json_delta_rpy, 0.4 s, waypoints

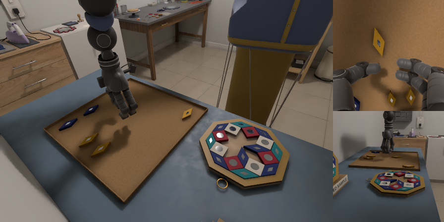R 737 -421 47, 0 0 -100, 41 91 0, 32, tips 0 -28 159, 15 26 160, -15 26 161. Camera 1103 -26 461, -67 -38 -64, -46 89 -5

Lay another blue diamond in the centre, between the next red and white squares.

{"arm": {"position": {"x": 14.5, "y": -145.6, "z": -21.9}, "rotation": {"roll": -0.1, "pitch": 0.1, "yaw": 16.6}, "thumb": {"thumb_x": 0.0, "thumb_y": 0.4, "thumb_z": 0.0}, "index": {"index_x": 0.0, "index_y": 0.2, "index_z": 0.0}, "middle": {"middle_x": 0.0, "middle_y": 0.1, "middle_z": -0.1}}}
